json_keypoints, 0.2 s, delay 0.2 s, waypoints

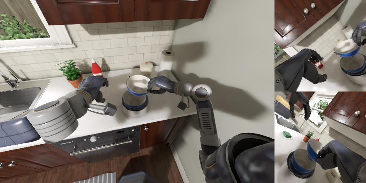R 481 -166 211, 43 43 -80, 56 57 60, 0, tips 15 40 123, 21 53 126, 3 55 125, -12 60 121, -28 58 109. L 442 60 287, 48 -13 -87, -84 22 -50, 52, tips 14 -13 125, 21 -80 125, 4 -80 125, -12 -81 122, -27 -83 109. Camera 113 -16 601, 69 -14 -71, -20 -98 0
{"right": {"points": [430.2, -217.4, 306.4, 475.9, -171.8, 204.7, 487.1, -160.5, 216.7], "thumb": [15.5, 40.1, 123.0], "index": [20.8, 53.0, 126.0], "middle": [2.8, 54.7, 125.3], "ring": [-12.3, 60.5, 121.1], "little": [-27.9, 57.7, 108.5]}, "left": {"points": [384.7, 76.6, 390.7, 411.7, 68.2, 268.6, 472.4, 52.6, 304.4], "thumb": [14.4, -12.8, 124.5], "index": [21.1, -80.0, 125.1], "middle": [4.3, -79.9, 125.3], "ring": [-12.2, -81.4, 121.6], "little": [-27.4, -83.1, 108.9]}}

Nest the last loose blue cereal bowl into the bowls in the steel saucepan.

{"right": {"points": [436.1, -198.5, 305.1, 479.3, -148.3, 204.5, 489.5, -136.4, 216.9], "thumb": [19.5, 73.1, 104.0], "index": [18.8, 29.0, 113.0], "middle": [4.5, 44.1, 119.6], "ring": [-12.1, 57.5, 120.0], "little": [-26.9, 56.7, 108.5]}, "left": {"points": [382.6, 76.4, 390.3, 411.1, 67.7, 268.5, 471.4, 52.1, 305.2], "thumb": [14.5, -12.9, 124.6], "index": [21.1, -80.3, 125.2], "ring": [-12.2, -82.0, 121.6], "little": [-27.4, -82.8, 108.8]}}
